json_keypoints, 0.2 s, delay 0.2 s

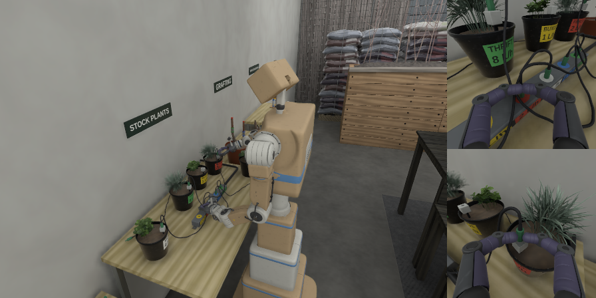R 547 -413 173, 81 47 -34, 50 -87 -2, 7, tips 0 -14 130, 0 9 130. L 427 38 64, 74 -57 -35, -61 -79 0, 0, tips 0 8 130, 0 -4 129. Base. Camera -212 1092 983, 39 -82 -42, -91 -40 -5
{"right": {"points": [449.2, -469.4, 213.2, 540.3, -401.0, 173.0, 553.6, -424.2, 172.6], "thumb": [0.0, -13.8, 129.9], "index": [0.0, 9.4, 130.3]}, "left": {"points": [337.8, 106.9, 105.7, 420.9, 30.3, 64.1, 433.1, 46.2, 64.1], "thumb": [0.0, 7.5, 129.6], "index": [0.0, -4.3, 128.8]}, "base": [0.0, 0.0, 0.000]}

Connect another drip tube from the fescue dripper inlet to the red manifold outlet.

{"right": {"points": [448.3, -468.7, 208.3, 540.8, -403.1, 167.9, 550.7, -420.4, 167.5], "thumb": [0.0, 1.0, 119.3], "index": [0.0, -13.3, 113.4]}, "left": {"points": [339.2, 105.7, 104.7, 422.3, 29.2, 63.0, 434.5, 45.1, 63.0], "thumb": [0.0, 0.5, 125.5], "index": [0.0, 5.7, 123.7]}}
